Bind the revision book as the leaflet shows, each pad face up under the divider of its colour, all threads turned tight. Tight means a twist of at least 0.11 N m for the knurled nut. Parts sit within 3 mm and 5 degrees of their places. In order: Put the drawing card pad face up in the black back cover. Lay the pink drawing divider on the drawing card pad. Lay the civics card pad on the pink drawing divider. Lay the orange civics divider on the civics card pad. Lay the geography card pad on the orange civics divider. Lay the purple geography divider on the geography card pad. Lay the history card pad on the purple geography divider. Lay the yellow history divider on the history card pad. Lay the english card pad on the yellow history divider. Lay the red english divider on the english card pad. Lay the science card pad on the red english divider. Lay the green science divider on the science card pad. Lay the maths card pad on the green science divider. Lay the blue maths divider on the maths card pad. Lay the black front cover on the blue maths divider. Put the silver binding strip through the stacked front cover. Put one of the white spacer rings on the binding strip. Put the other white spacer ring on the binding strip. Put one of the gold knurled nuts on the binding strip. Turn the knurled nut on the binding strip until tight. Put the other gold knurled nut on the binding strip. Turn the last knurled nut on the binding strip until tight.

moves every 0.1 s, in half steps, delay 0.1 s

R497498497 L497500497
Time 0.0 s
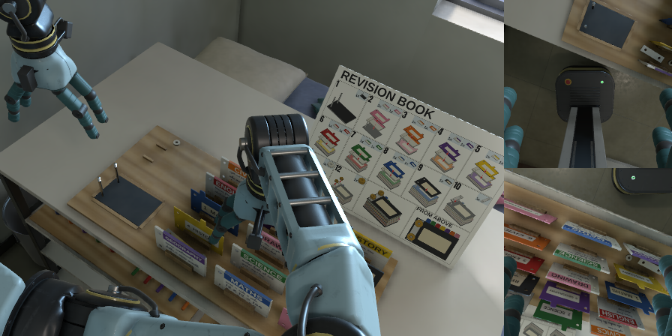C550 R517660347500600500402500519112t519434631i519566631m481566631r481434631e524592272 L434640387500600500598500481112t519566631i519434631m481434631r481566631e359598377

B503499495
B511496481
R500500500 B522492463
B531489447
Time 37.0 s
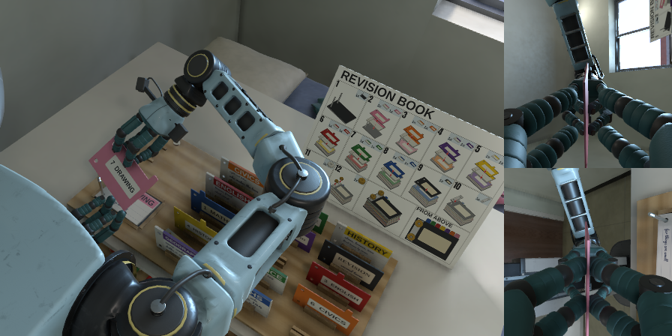C550 R455673397433563461535574558000t519494629i519506630m481505630r481493630e528637351 L450690378568438539535574558016t519516631i519484631m481484631r481517631e365680396

L522476515
L514484508
hold
hold
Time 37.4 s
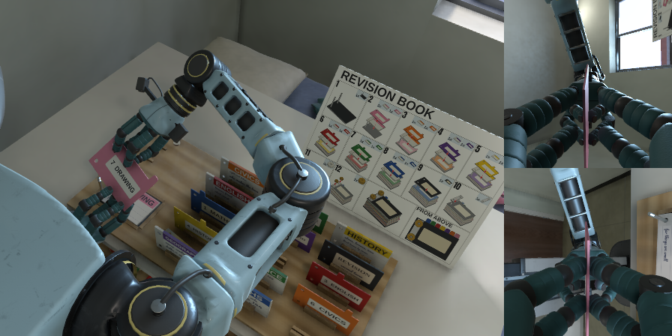C550 R456673397433563461535574558000t519494629i519506630m481505630r481493630e528637351 L453687381568437539535574558016t519516631i519484631m481484631r481517631e366679397

hold
Lt500495500i500505500m500505500r500495500
hold
Lt500495500m500505500r500495500
Lt500495500i500505500m500505500r500495500
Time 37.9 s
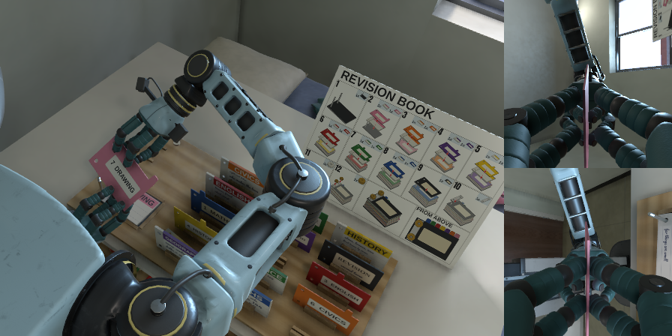C550 R456673397433563461535574558000t519494629i519506630m481505630r481493630e528637351 L453687381568438539535574558009t519512631i519487631m481487631r481513631e366679398

Lt500495500i500505500m500505500r500495500
Rt500519489m500467475r500532476 Lt500495500m500505500r500495500
Lt500496500m500505500r500495500
Lt500496498i500506497m500507497r500494497
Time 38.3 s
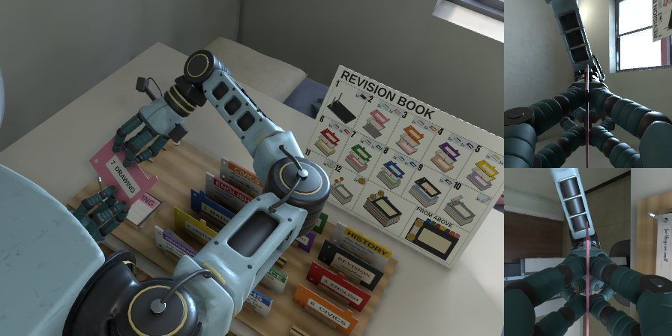C550 R456673397433563461535574558000t519494629i519505630m481505630r481494630e528637351 L453687381568438539535574558000t519507631i519491631m481491631r481508631e366679398

Lt500487493i500520489m500520489r500481489
Lt500480487i500532479m500531478r500471479
Lt500478486i500534476m500534475r500468477
hold
Rt500515492i500475484m500473482r500526483 L500500497r500470478
Rt500505498i500491496m500490496r500509496
Rt500499500i500501500m500501500r500499500
Rt500497500i500503500m500503500r500497500
Rt500495500i500505500m500505500r500495500
Rt500492500i500508500m500510499r500492500
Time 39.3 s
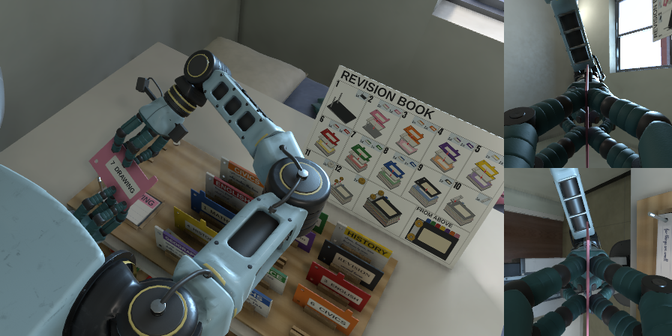C550 R456673397433563461535574558001t519491630i519508631m481508631r481491630e528637351 L453687381568437539535574558000t519505630i519493630m481494631r481505630e366679398

Rt500493501i500508500m500509500
Ri500505500m500506500
R503498500
R516488507
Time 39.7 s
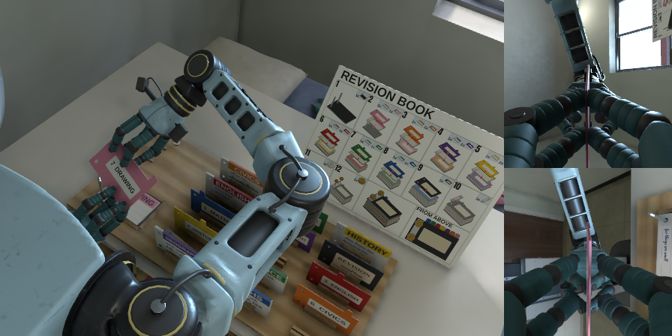C550 R456673397433563461535574558016t519484631i519516631m481516631r481484631e528637351 L453687381568438539535574558000t519504630i519493630m481494630r481505630e366679398

R532476516501500499500
R556478525508498488500 L500502503493496502500
R573490534514496480500 L500506506486492506500
R583508535519494471500 L500512511473486511500
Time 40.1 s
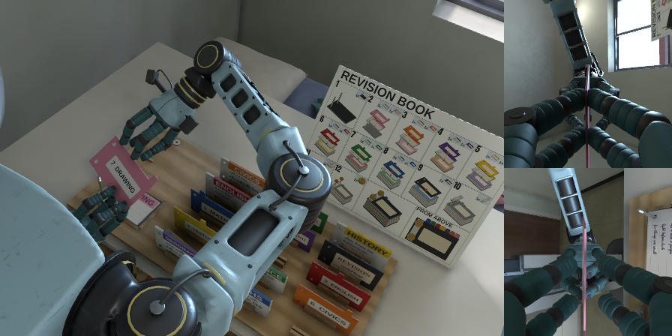C550 R462670401435566462537571560016t519484631i519516631m481517631r481483631e528635351 L453687381568439541534575557000t519504630i519493630m481494630r481505630e366679397

R581520533523494467500 L499516516466484512500
R580528532525494463500 L499518518462482514500e493508487
R579532531525492463500 L499518518461480515500e494508489
R579532531525492463500 L501518520461480515500
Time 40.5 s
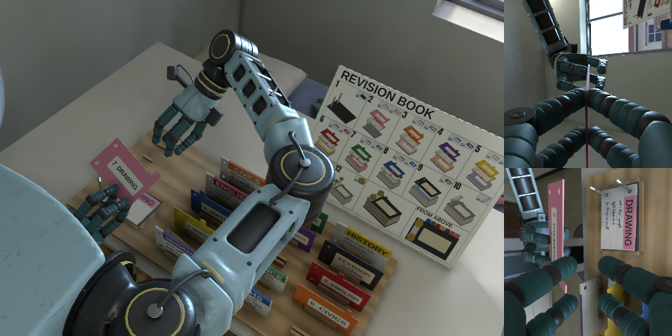C550 R477674407450581469547555569016t519484631i519516631m481517631r481483631e528631351 L453690385567454558523587543000t519504630i519493630m481494630r481505630e364680395

R579534531526492464500 L499518521461480515500
R579534531526494464500e508478491 L499518521459480514500
R577534529526494464500 L499518521459480514500
R577534529527494463500 L501520520459480514500
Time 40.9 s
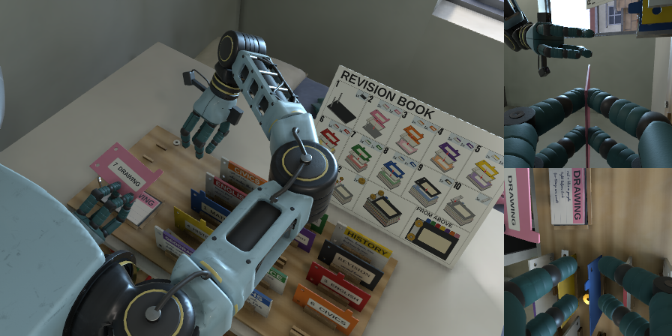C550 R491680413470593480553534578016t519484631i519516631m481517631r481483631e529628350 L453694389562476575510597523000t519504630i519493630m481494630r481505630e363682393

R576536531527492463500 L499524518462480514500
R576546531526492464500 L499532513471484511500
R570554528523494467500 L500538508480490509500
R551556519516496474500 L500528503
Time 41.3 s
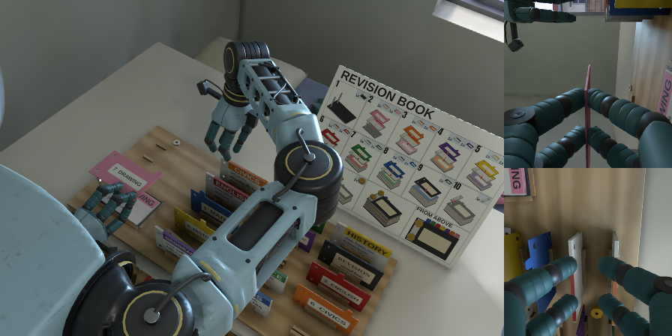C550 R505687419491599494554511583016t519484631i519516631m481517631r481483631e531626349 L453699393554497584502600503000t519504630i519493630m481494630r481505630e363684390

R530550509511498483500
R511534503 L499504499
R503516500
hold
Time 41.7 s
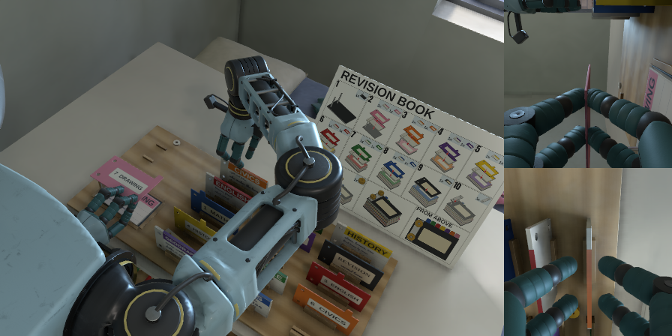C550 R510695421500600499554501584016t519484631i519516631m481517631r481483631e531628348 L453702393553500585500600500000t519504630i519493630m481494630r481505630e363684389

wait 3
R500500497
hold
hold
R500510497 L499508499497500500500
R500522497 L499518499494500503500e503500503
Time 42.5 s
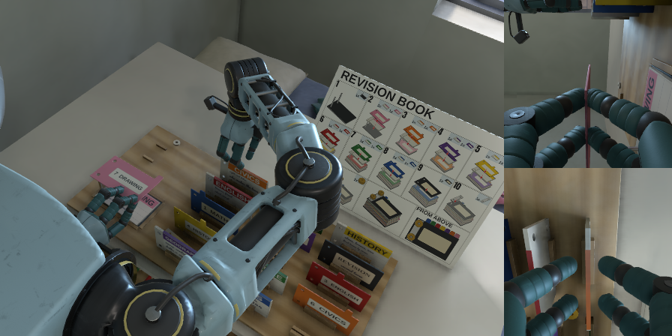C550 R510696421500600500554500584016t519484631i519516631m481517631r481483631e531628348 L453702393553500585500600500000t519504630i519493630m481494630r481505630e363684389

R501538496 L499528499490500504500e503500503
R500544497501500501500 L499530499489500506500
R501542499 L499530499490500507500
R500532497e496512504 L499526499492500506500
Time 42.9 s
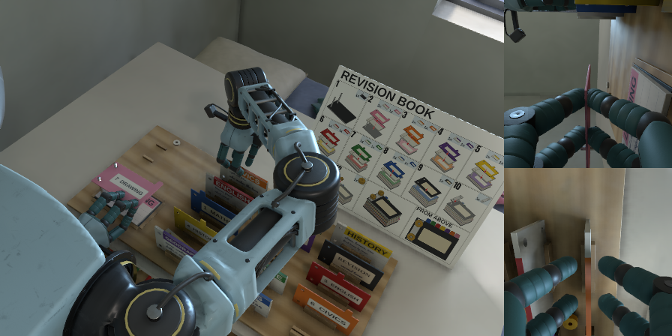C550 R510702421500600500554500584016t519484631i519516631m481517631r481483631e531631348 L453707393553506584497600495000t519504630i519493630m481494630r481505630e363685389

R500518497 L499518499493500504500
Lt500480487m500533474r500470479
hold
hold
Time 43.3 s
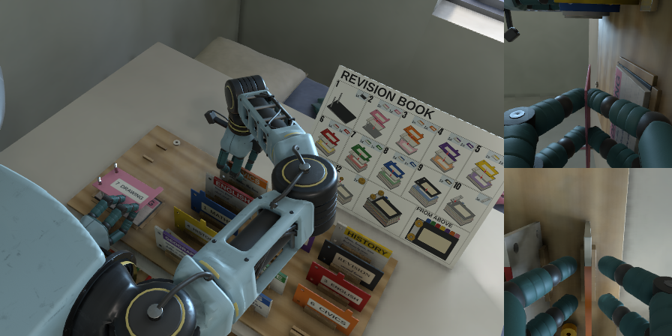C550 R511705421500600500554500584016t519484631i519516631m481517631r481483631e531633349 L453710393553510584495599491000t519504630i519493630m481494630r481505630e363685389

Rt500504500i500496500m500495500r500504500 L500494497t500485491i500526483m500526482r500476485
L501490496t500495498i500510496m500510496r500491496
Rt500504500 L504486496t500501500i500499500m500499500r500501500
Rt500504500i500496500m500495500r500504500 L510488493t500503500i500497500m500497500r500503500
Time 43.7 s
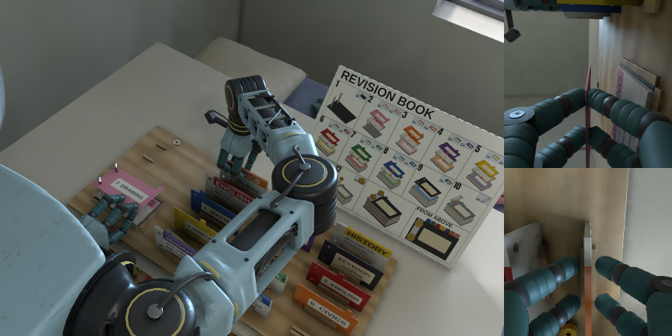C550 R511705421500600500554500584010t519487631i519513631m481513631r481486631e531633349 L453709393553511584495599491000t519506630i519493630m481493631r481506630e363685389

Rt500504500m500495500r500504500 L525492482t500504500i500495500m500495500r500505500
Rt500504500i500496500m500495500 L542494468t500509500i500491500m500492500r500509500
Rt500504500i500496500m500495500r500504500 L554496458i500493500r500508500
R500496497t500499500m500500499r500504500 L553496451i500496500e560526474
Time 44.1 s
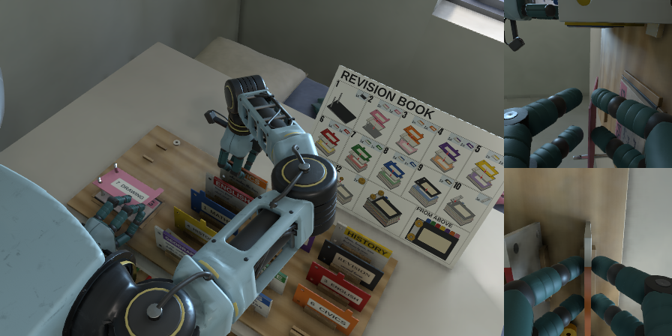C550 R511705421500600500554500584003t519491631i519510631m481509631r481490631e531633349 L458708390553510584495599491010t519512630i519486631m481487631r481513630e367687387

R500478497t500501500i500499500m500498499r500501500 L523492447506502497500t500502501r500502501
R499454499t500510495i500486493m500484492r500513493 L490484446513506495500t500501501
R499420499t500520489i500474484m500471482r500525484 L472480460522510491500
R494396497t500524485i500467476m500465475r500533476 L471478478531514488500
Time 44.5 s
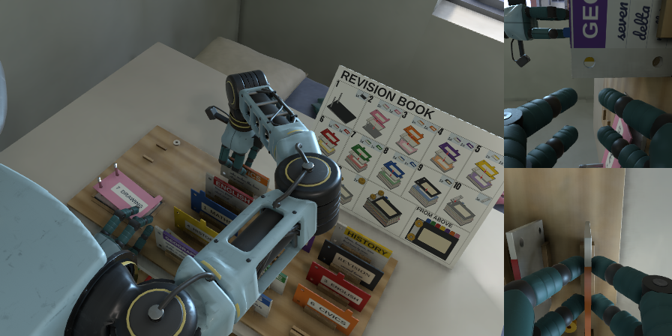C550 R511701421500600500554500584000t519492631i519508631m481508631r481491630e531631348 L461706381555506584496600495016t519516631i519484631m481484631r481516631e374691383

R483386492494500506500r500532478e500450494 L476478491536516485500
R467390485490502513500t500521487 L479476496538518483500
R444414475482504522500m500467476 L479476496538518483500
R427440466478506529500 L477476498538518483500
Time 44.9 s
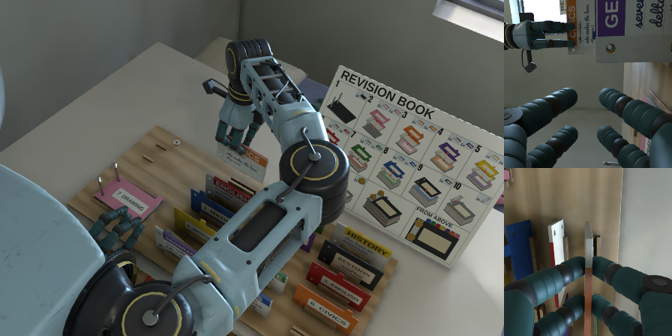C550 R507682419495600498554504584000t519493630i519508630m481507630r481492630e532623347 L457702379562484577506599516017t519516631i519484631m481483631r481516631e370689386

R413466461475506535500 L479476496538518483500
R411482460474506536500 L480476498538516483500
R410490458474506536500 L480476498538516483500e482484516
R410492458474506536500 L480476498539516485500e482484516
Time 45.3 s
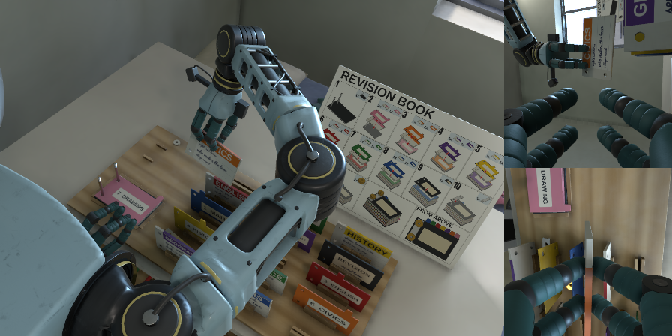C550 R493676413476596485554526580000t519493630i519508630m481507630r481492630e531623348 L454697378567462564518591536017t519516631i519484631m481483631r481516631e368685390

R410492458473506537500 L479476496539518485500
R410494458473506537500e492528506 L480478498536516485500
R410494458473506537500 L484482499529514487500
R410496458474506536500 L489486500521510490500
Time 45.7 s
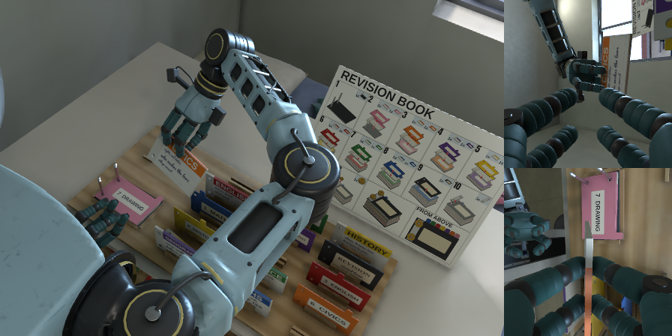C550 R477674406456585472549549572000t519493630i519508630m481507630r481492630e529628350 L450693378568443546530579553017t519516631i519484631m481483631r481516631e365682393

R411494457474506536500 L493490499514506494500
R414494460475508535500 L497494497
R430496466480506530500
R448496476486504523500
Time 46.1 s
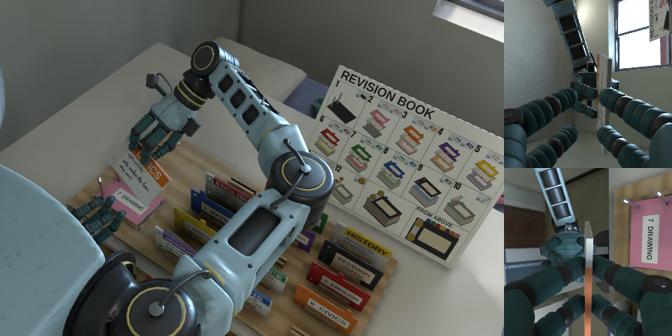C550 R461673399439570463540568562000t519493630i519508630m481507630r481492630e528634351 L449691378567437539535574558017t519516631i519484631m481483631r481516631e365681395

R470498485492502514500
hold
hold
hold
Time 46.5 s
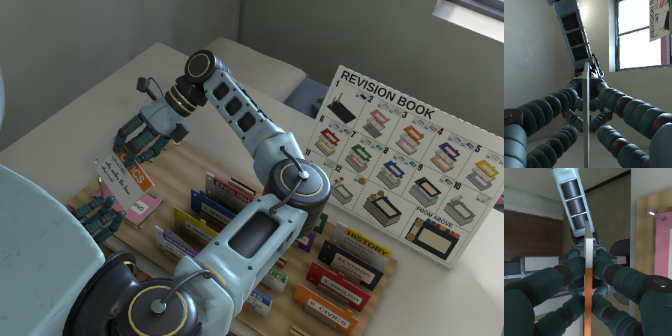C550 R456673397433563460535574558000t519493630i519508630m481507630r481492630e528638351 L449691378567437539535574558017t519516631i519484631m481483631r481516631e365681395

R500500497 L510488504
L519478509500498500500
L526474513
L524476512
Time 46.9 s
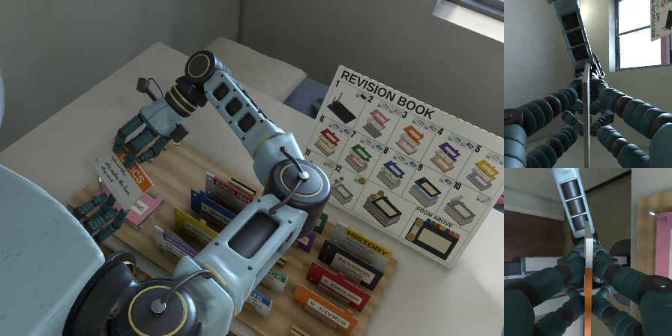C550 R456673397433563460535574558000t519493630i519508630m481507630r481492630e528638350 L451689379567437540535574558017t519516631i519484631m481483631r481516631e365680396

L517484508
hold
hold
hold
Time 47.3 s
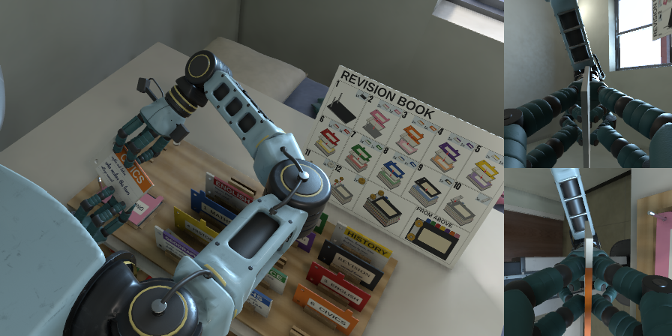C550 R456673397433563460535574558000t519493630i519508630m481507630r481492630e528638350 L454687381567437540534574558017t519516631i519484631m481483631r481516631e366680397

Lt500495500i500504500m500505500r500494500
hold
Lt500495500m500505500r500494500
Rt500520488i500467476r500532477 Lt500495500i500504501m500505500r500494500
Lt500495500i500504501m500505500r500494500
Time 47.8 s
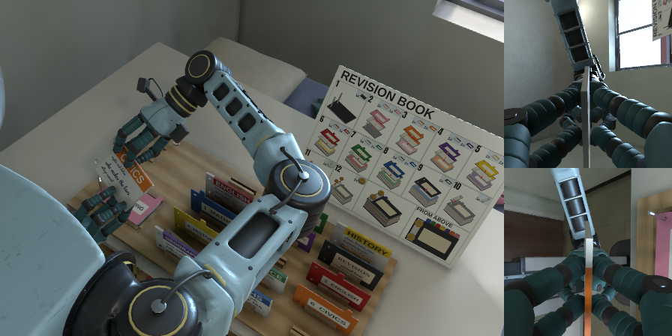C550 R456673397433563460535574558000t519493630i519508630m481507630r481492630e528638350 L454687381567437540534574558008t519511631i519487631m481488631r481510631e366679397

Lt500495500i500505500m500505500r500494500
Lt500499499i500502499m500502499r500498499
Lt500491495i500515492m500515492r500484491
Lt500483490i500528484m500528483r500472482
Lt500477486i500535476m500535475r500465473
Lt500479487m500534476r500466474
Li500533477
Rt500516492i500474484m500474484r500525485 Lr500466475
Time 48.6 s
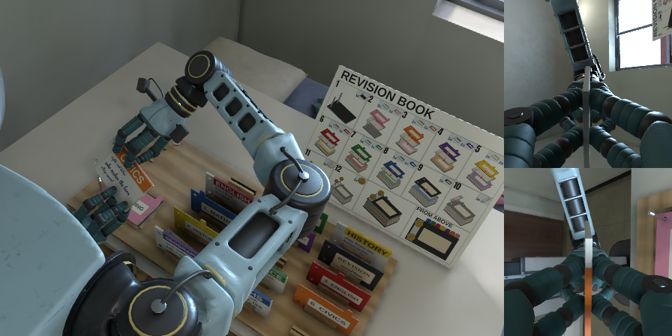C550 R456673397433563460535574558000t519492630i519508630m481508631r481492630e528638350 L454687381567437540534574558000t519506630i519491631m481492631r481506631e366679397

Rt500505498i500491496m500490496r500509496
Rt500499500i500501500m500501500r500499500
Rt500497500i500503500m500503500r500497500
Rt500495500i500505500m500505500r500495500
Rt500493500i500506500m500508499r500493500
Rm500507500r500495501
Rt500497501m500504500
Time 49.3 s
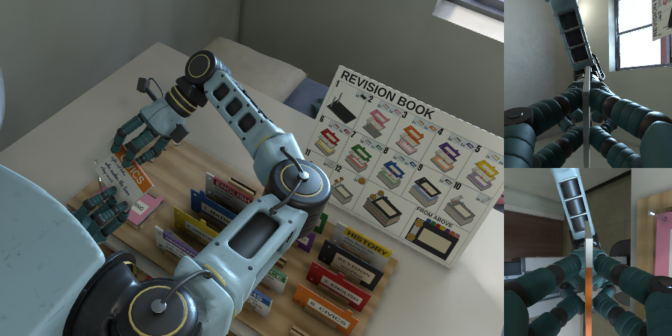C550 R456673397433563460535574558011t519486630i519514630m481514631r481486630e528638350 L454687381567437540534574558000t519506630i519491630m481492631r481506631e366680397

R503496500t500499501
R517484505
R538474509503500497500i500501500
R571476493507498490500e531474477 L500502503494496503500
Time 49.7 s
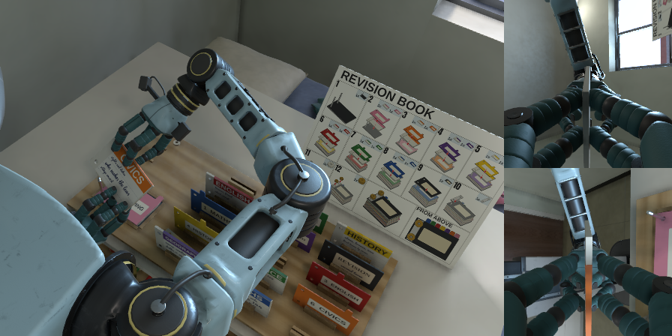C550 R458672398433563460535574558016t519484631i519516631m481516631r481484631e528638351 L454687381567437540534574558000t519506630i519491630m481492631r481506631e366680397

R595490469511496483500e553466456 L499506507486492506500
R610506445515496478500 L499512510475488509500
R614516432518496475500 L498516514466484512500
R614522426518494473500 L498518517462482514500
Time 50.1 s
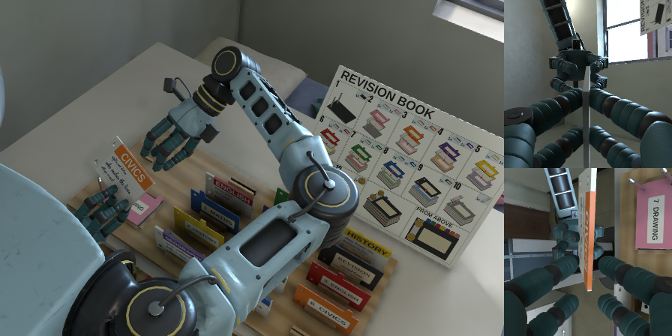C550 R474671393440572464541566564016t519484631i519516631m481516631r481484631e536633344 L454688383567444549529580552000t519506630i519491630m481492631r481506631e365680396

R613524425518494473500 L498518520461480515500
R610524425516494471500 L498518520461480515500
R610524425516494471500e548488403 L499518521459480514500
R610524425516494471500e537486397 L498518520459480514500
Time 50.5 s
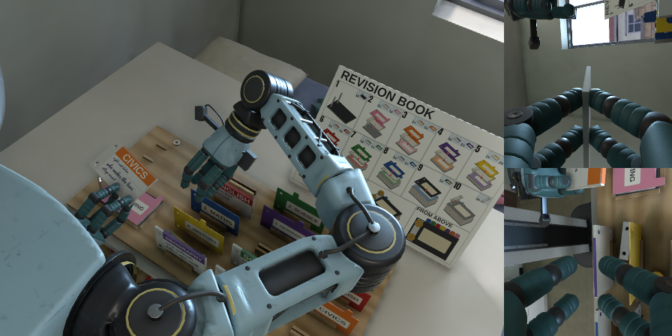C550 R494675380453584472548551571016t519484631i519516631m481516631r481484631e548631327 L454692387564464568516593534000t519506630i519491630m481492631r481506631e363682393

R610526425518494473500e531488395 L498518523459480514500
R610526425518494473500 L496520521461480515500e503508494
R610526425516494471500 L498524520462482514500
R610526425518494470500 L498532514471486511500
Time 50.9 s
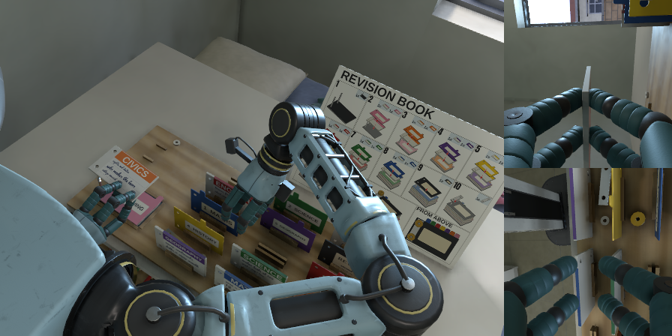C550 R513680368468593481553534578016t519484631i519516631m481516631r481484631e554629308 L453696391558488581505599512000t519506629i519491631m481492631r481506631e362683391

R610526425516494471500 L499538510479490508500
R610526425516494471500 L499528504
R610528425516494471500 L499516501
R606534427516494471500 L497504500
